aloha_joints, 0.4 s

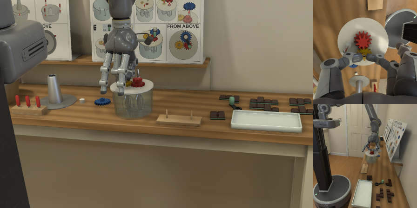R joints -13 60 -41 101 -112 -51 -29, 568 -168 116, -4 1 -100, -96 26 4, 7, tips 0 -18 158, 30 95 176, 0 13 161, -30 95 176. Torso joints 995. Camera -629 -432 523, 92 13 -38, 12 -99 -5
[-0.228, 1.044, -0.710, 1.765, -1.955, -0.890, -0.499, 0.05, 0.000, -0.018, 0.158, 0.030, 0.095, 0.176, 0.000, 0.013, 0.161, -0.030, 0.095, 0.176, 0.995]

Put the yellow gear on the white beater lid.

[-0.228, 1.044, -0.710, 1.765, -1.956, -0.890, -0.499, 0.09, 0.000, -0.022, 0.158, 0.030, 0.095, 0.176, 0.000, 0.017, 0.161, -0.030, 0.095, 0.175, 0.995]
